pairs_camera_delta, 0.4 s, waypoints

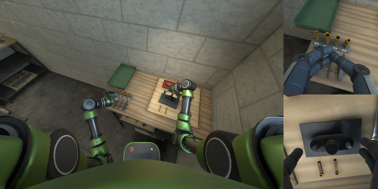R 265 12 855, 6 43 90, 91 36 -23, 110, tips 0 -64 145, 12 63 147, -12 63 147. L -220 13 770, 14 -27 95, 98 15 -10, 0, tips 0 5 145, 12 -4 146, -12 -4 146. Base. Head 0 58. Camera 848, 0 -53 -85

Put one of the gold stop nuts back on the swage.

R: position x=+0 y=-7 z=-11 rotation rx=-0.1 ry=+0.0 rz=+0.0 grip=-1 thumb thumb_x=+0 thumb_y=+0 thumb_z=+0 index index_x=+0 index_y=+0 index_z=+0 middle middle_x=+0 middle_y=+0 middle_z=+0 | L: position x=+0 y=+0 z=+0 grip=+1 thumb thumb_x=+0 thumb_y=-2 thumb_z=-1 index index_x=+0 index_y=+1 index_z=-1 middle middle_x=+0 middle_y=+0 middle_z=+0 | base forward=+0 left=+0 turn_left=+0.0
